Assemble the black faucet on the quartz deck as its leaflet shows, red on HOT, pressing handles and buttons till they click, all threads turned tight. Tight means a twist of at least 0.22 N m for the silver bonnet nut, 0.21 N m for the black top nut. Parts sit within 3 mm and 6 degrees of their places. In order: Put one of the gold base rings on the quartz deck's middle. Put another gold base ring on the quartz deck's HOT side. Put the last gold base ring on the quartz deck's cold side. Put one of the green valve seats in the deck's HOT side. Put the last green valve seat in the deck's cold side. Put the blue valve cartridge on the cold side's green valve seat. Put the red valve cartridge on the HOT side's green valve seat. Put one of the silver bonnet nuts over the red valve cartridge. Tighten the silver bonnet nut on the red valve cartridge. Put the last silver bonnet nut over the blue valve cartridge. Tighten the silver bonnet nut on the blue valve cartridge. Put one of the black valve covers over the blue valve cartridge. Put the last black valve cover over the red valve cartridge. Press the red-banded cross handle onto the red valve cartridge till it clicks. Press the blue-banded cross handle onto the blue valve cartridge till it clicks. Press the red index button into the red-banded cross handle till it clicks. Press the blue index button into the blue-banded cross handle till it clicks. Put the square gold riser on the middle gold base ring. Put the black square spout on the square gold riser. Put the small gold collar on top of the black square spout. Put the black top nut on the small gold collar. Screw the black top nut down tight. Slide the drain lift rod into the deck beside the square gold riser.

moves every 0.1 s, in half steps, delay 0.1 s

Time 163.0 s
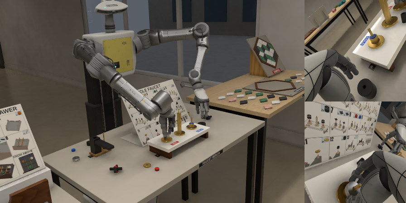C518 R508656607499600499540501591025t515528633i527569635m505569635r489543565e430566608 L561659677500600500469500595061t512488634i525410635m507410635r489457571e576548763

R498496500502602498500t503537485
R498496500502602498500t503537485r500501498
R498498500500600498500t503537485
R500496500500600498500t503537485r500501499
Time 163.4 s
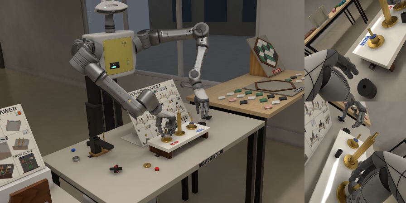C518 R508656606499600500592501539025t515528633i527569635m505570635r489545562e415557603 L561659677500600500469500595061t512488634i525410635m507410635r489457571e576548763

R500496500500602498500t503537485r500502499e558422523
R500496500500602498500t503537485
R500496498498600498500t503537485e559468525
R497496496496600501500t503537485e534512511
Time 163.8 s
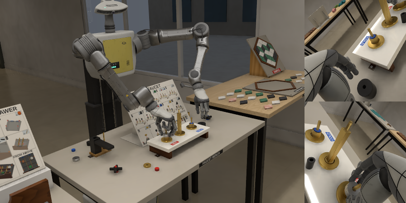C518 R508656606500600502594500465025t515528633i527569635m505569635r489547560e424541607 L561659677500600500469500595061t512488634i525410635m507410635r489457571e576548763

R495496497496602503500t503538485e520548501
R493498497496602503500t503538485e534552507
R493498497498600502500t503538485
R494498499498600502500t503538485
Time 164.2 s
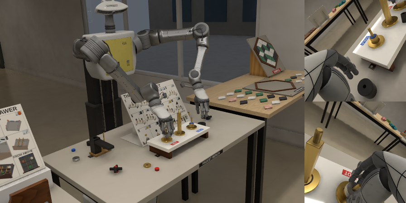C518 R508656606501600501544501410025t515527633i527568634m505569635r489547560e430548608 L562659677500600500469500595061t512488634i525410635m507410635r489457571e576548763

R494496499496602503500t503538485m500482492e575524536
R494496499496602503500t503538485
R492498499498600502500t503538485
R492498499498600502500t503538484e554540536
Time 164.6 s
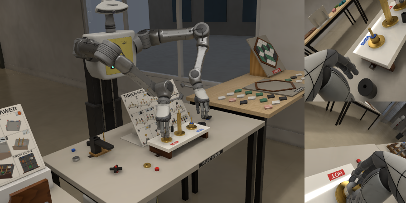C518 R508656606501600500470501405025t515527633i527568634m505569635r489547560e443553614 L562659677499600500469500595061t512488634i525410635m507410635r489457571e576548763

R492496501498594502500t503538484e551532536
R492496501500558502500t503538485
R492498501500522502500t503538484
Rt502538484
